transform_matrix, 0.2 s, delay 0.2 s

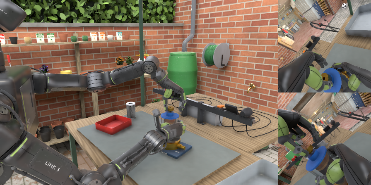R 653 105 135, 21 96 -17, 98 -21 0, 76, tips 15 1 124, 21 92 125, 4 92 125, -12 93 121, -28 91 108. L 667 84 216, 0 1 -100, -98 20 1, 48, tips 14 -11 125, 24 -74 125, 7 -74 125, -10 -40 66, -22 -39 60. Base. Camera 254 -746 540, 28 92 -26, 96 -29 -3
right matrix: 0.039 0.977 0.210 0.653 0.170 -0.213 0.962 0.105 0.985 -0.002 -0.174 0.135; gripper: 0.076; thumb: 0.015 0.001 0.124; index: 0.021 0.092 0.125; middle: 0.004 0.092 0.125; ring: -0.012 0.093 0.121; little: -0.028 0.091 0.108
left matrix: -0.198 -0.980 -0.003 0.667 -0.980 0.198 0.012 0.084 -0.011 0.006 -1.000 0.216; gripper: 0.048; thumb: 0.014 -0.011 0.125; index: 0.024 -0.074 0.125; middle: 0.007 -0.074 0.125; ring: -0.010 -0.040 0.066; little: -0.022 -0.039 0.060
base: 0.000 0.000 0.000

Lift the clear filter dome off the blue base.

right matrix: 0.044 0.977 0.208 0.654 0.167 -0.212 0.963 0.104 0.985 -0.008 -0.173 0.134; gripper: 0.061; thumb: 0.014 0.035 0.121; index: 0.020 0.074 0.126; middle: 0.004 0.084 0.125; ring: -0.012 0.088 0.122; little: -0.028 0.089 0.110
left matrix: -0.197 -0.980 0.001 0.633 -0.980 0.197 0.015 0.085 -0.015 0.001 -1.000 0.215; gripper: 0.039; thumb: 0.015 -0.020 0.125; index: 0.023 -0.074 0.125; ring: -0.010 -0.041 0.065; little: -0.021 -0.039 0.059
base: 0.000 0.000 -0.001
